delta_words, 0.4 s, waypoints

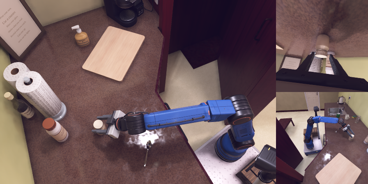R -276 1132 434, -79 58 22, -27 0 -96, 66. Camera 2155, -5 87 48, 100 5 0

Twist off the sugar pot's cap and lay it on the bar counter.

R right 1 up 2 away 3 cw 29
